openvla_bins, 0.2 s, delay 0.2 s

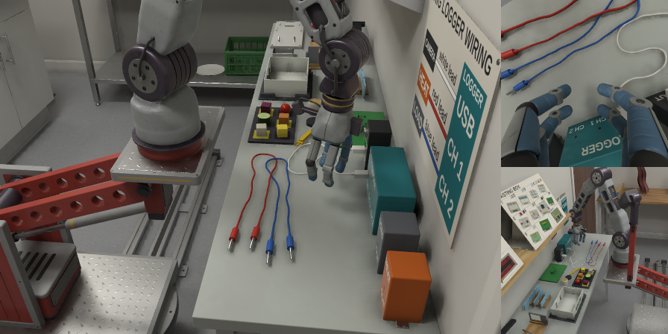R 157 7 998, -4 82 58, 50 -48 72, 38, tips 18 -27 146, 18 27 146, -18 28 146, -18 -28 146. Base. Camera 644, -2 -83 -55

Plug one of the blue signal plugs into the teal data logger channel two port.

111 142 111 129 179 159 77 128 128 128 128 128 128 128 128 128 128 128 128 128 128 128
